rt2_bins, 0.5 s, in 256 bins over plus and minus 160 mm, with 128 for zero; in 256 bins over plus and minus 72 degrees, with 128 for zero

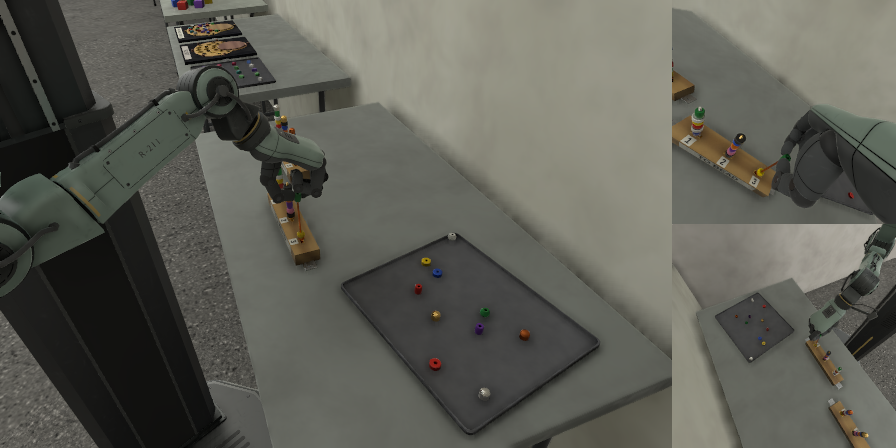R 80 348 123, 0 0 -100, 40 92 0, 0, tips 23 41 129, 25 68 131, 8 53 78, -13 51 69. Base. Camera 635 -65 594, -59 53 -61, 69 73 -3

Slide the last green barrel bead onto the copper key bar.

0 125 129 122 128 128 128 255 128 128 128 128 128 128 128 128 128 128 128 128 128 128 128
